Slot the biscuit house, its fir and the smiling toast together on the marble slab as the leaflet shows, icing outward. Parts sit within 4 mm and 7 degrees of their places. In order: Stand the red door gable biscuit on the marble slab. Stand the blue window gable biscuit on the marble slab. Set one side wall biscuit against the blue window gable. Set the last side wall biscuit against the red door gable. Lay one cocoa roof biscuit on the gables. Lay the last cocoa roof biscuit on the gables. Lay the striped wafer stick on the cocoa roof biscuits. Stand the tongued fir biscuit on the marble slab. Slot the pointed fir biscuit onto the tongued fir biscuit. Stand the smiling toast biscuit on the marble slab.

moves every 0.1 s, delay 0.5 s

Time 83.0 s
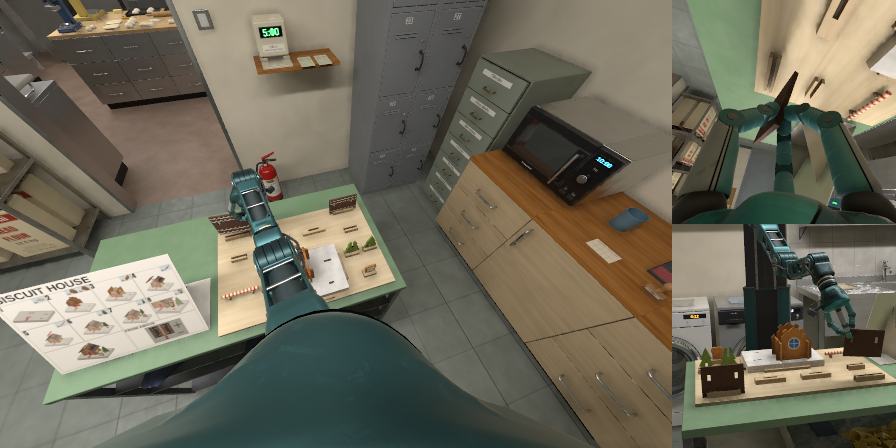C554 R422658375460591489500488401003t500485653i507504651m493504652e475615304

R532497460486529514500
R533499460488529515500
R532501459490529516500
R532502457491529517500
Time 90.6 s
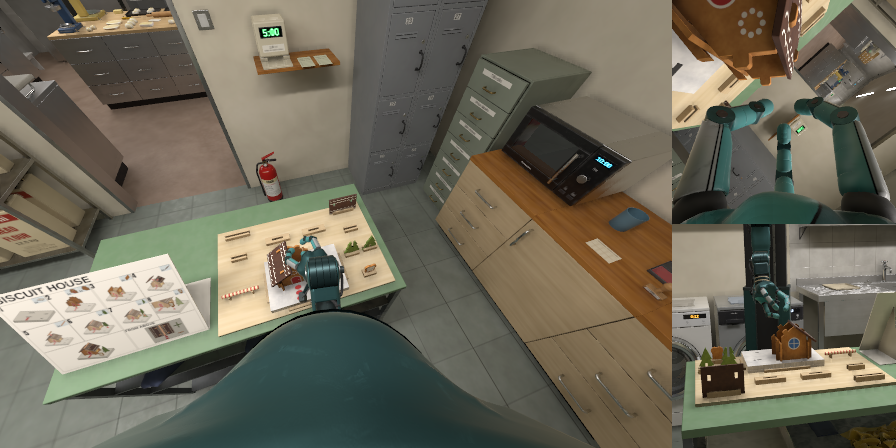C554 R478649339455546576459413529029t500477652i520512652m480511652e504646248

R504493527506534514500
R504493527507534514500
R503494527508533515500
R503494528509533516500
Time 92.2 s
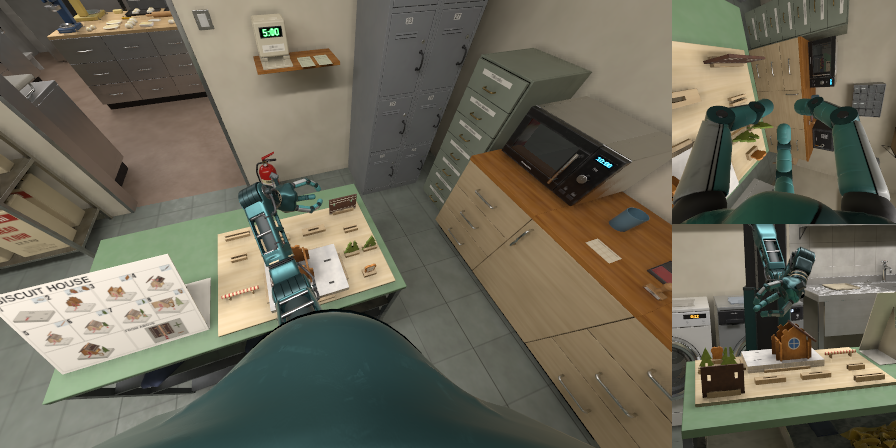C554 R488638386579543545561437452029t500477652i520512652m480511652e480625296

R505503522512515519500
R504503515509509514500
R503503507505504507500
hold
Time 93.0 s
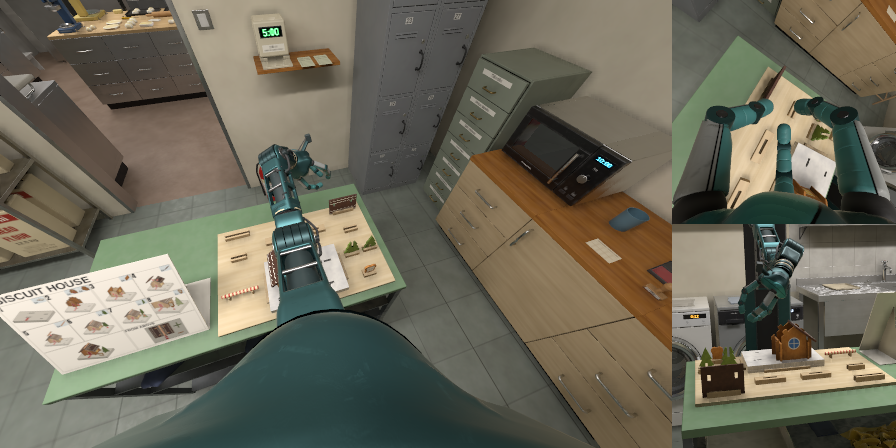C554 R493640408562575523536498407029t500477652i520512652m480511652e483604316

hold
R501503500
R500510500e501510500
R500518500e500519500
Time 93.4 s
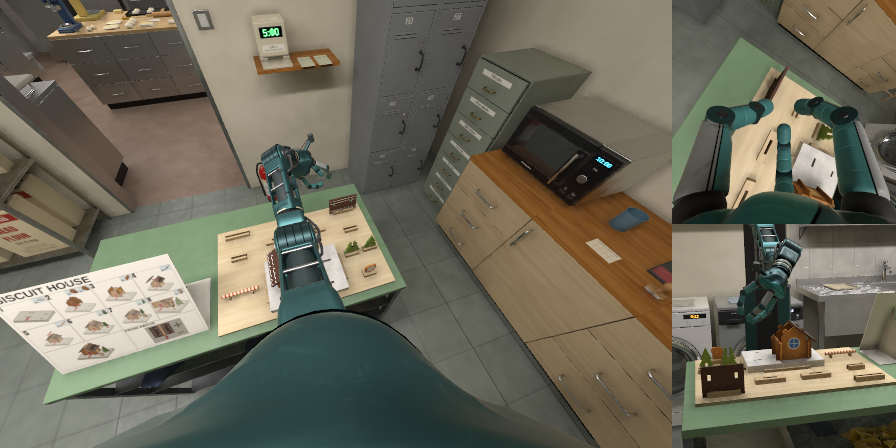C554 R493640409560576523535501406029t500477652i520512652m480511652e483604316

R500523500e500524500
R500526500e501523499
R500527500e501522499
R500523500e500521500
R500521500e500522500
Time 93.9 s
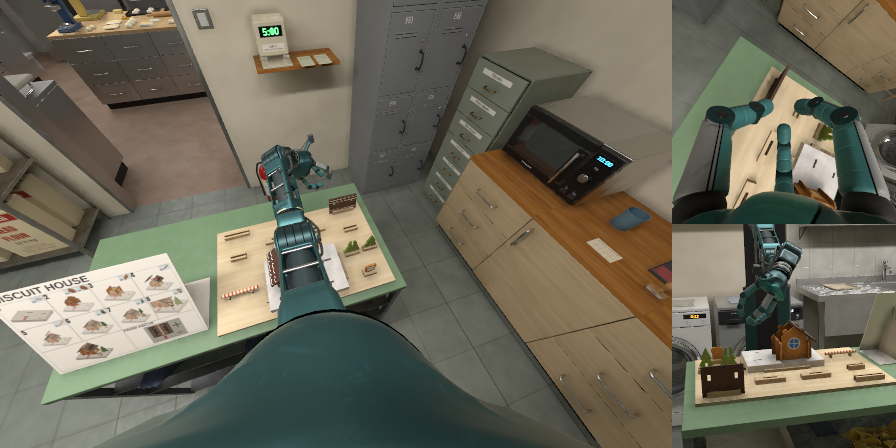C554 R493640409560576523535501406029t500477652i520512652m480511652e483603316

R500521500e500522500
R500522500e500522500
R500521500e500522500
R500522500e500522500
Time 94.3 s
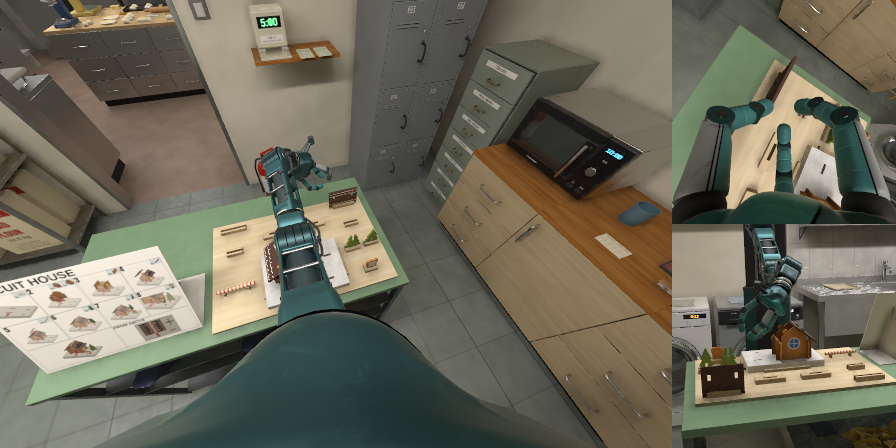C554 R493642409561576523535501406029t500477652i520512652m480511652e483604316

R500522500e500522500
R500518500e500521500
R500511500e500518500
R500504500
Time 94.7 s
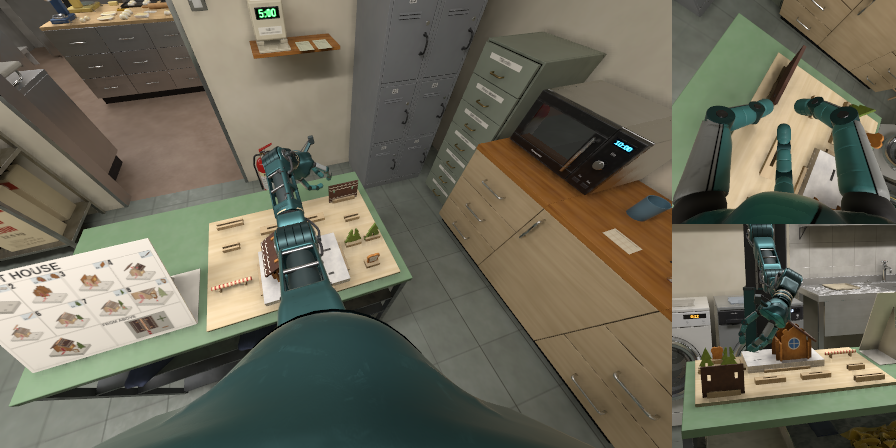C554 R493642409560576523535501406029t500477652i520512652m480511652e483603316

hold
hold
hold
hold
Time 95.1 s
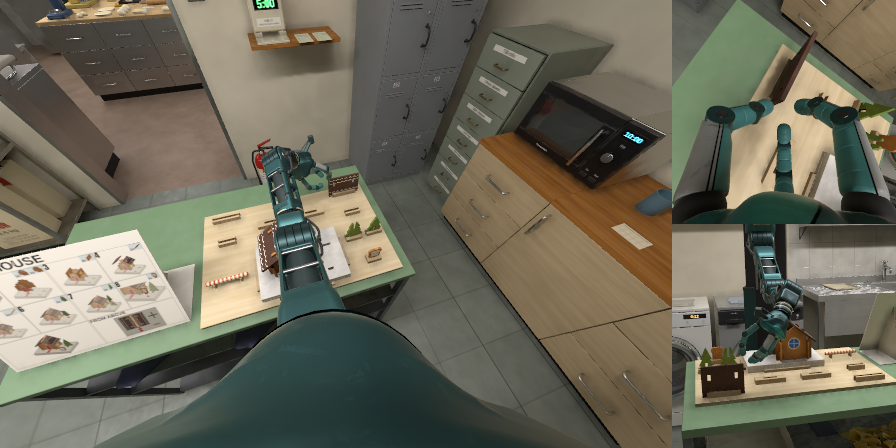C554 R493641409560576523535501406029t500477652i520512652m480511652e483603316

R504507501
R508513503
R512516504
R513515505
R511514504
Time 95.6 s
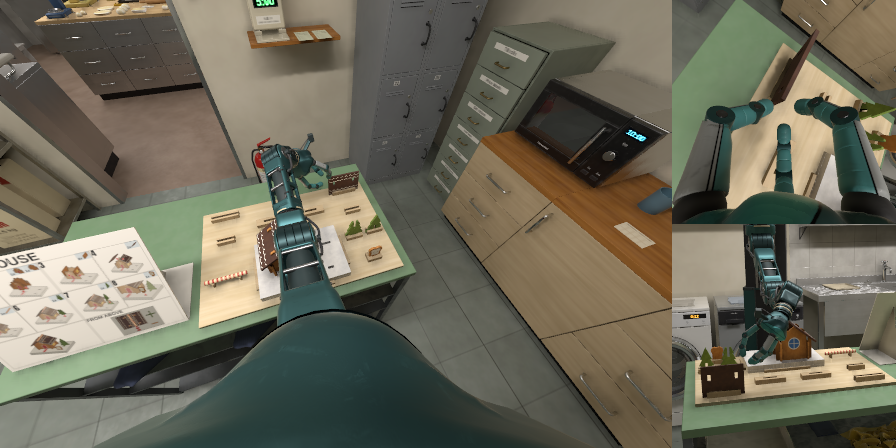C554 R493640409560576523535501406029t500477652i520512652m480511652e483604316

R508510503
R504505501
hold
R500501500
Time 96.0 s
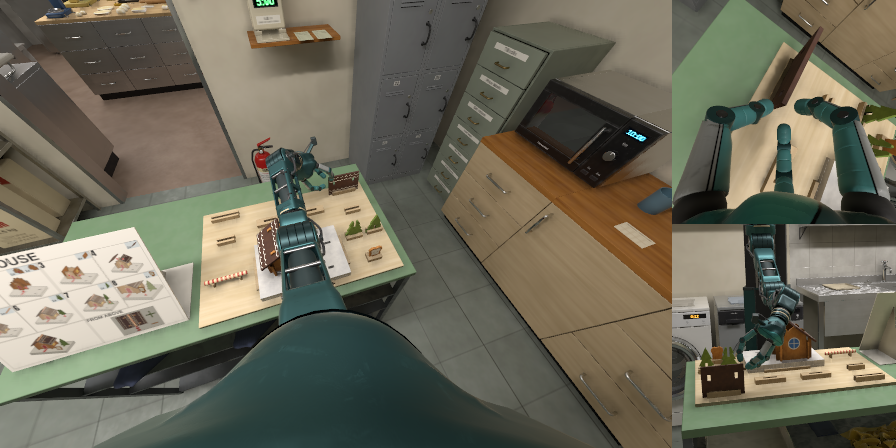C554 R496644410561576523535500406029t500477652i520512652m480511652e485604317

Rt500503500i498499500m502499500
Rt500505500i496498500m504498500
Rt500505500i496498500
Rt500505500i496497500m504498500
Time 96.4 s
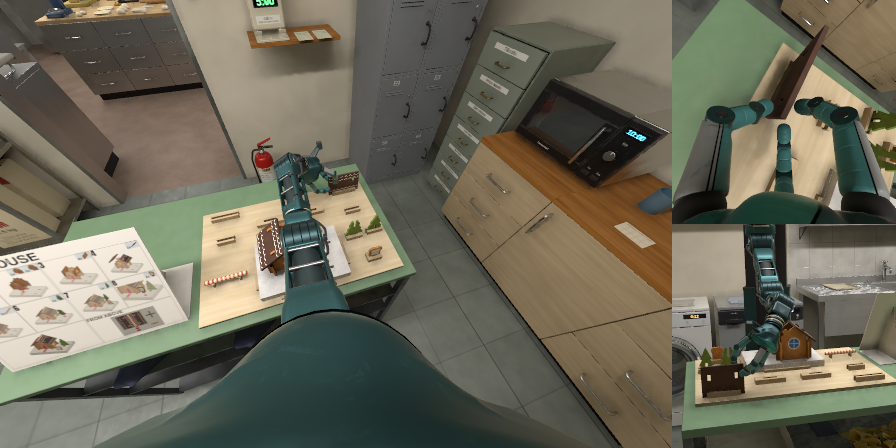C554 R500649411561576523535501406029t500477652i520512652m480511652e487604317

Rt500505500i496497500m504498500
Rt500505500i496497500m504498500
Rt500505500i495497500m504498500
Rt500500499i495497500m504498500
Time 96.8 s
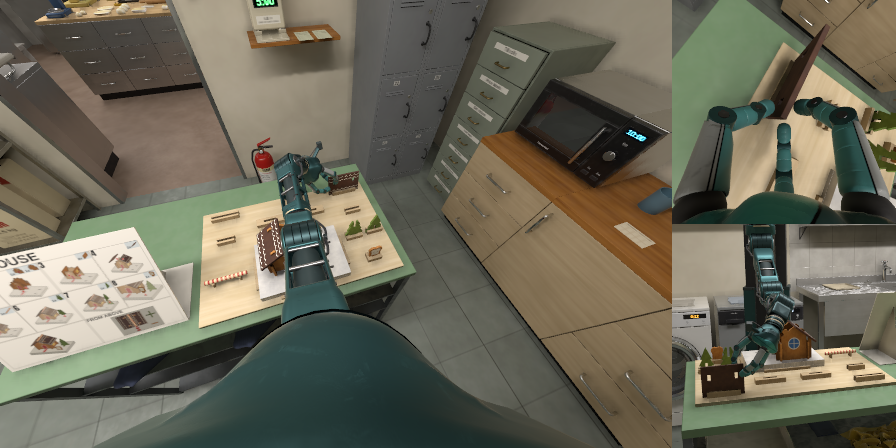C554 R500649411560576523535501406025t500479652i519511652m482511652e487604317

Rt500499499i494497499m504497500
Ri494496499m505497500
Ri494497499m505497500
Ri494497500m505497500
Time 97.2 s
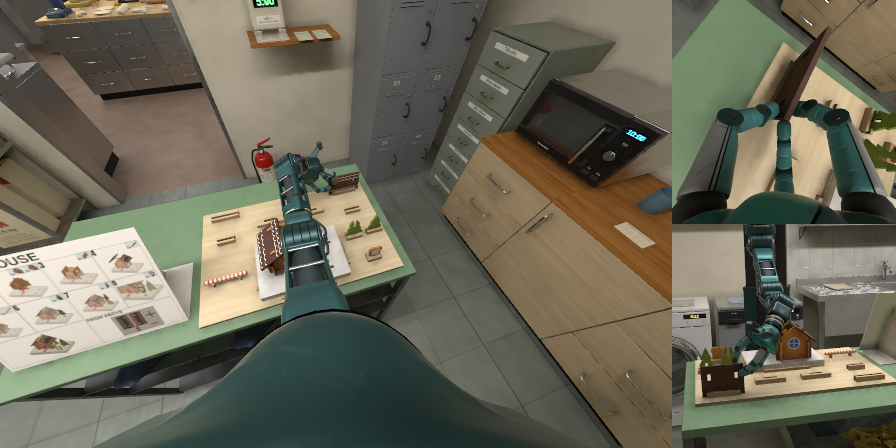C554 R500649411560576523535501406015t500485653i514508653m486508652e487604317

Rt500502499i497498498m502499498
Rt500506498i494496496m506497496
Rt500510496i490494493m510494493
Ri489494493m511494493
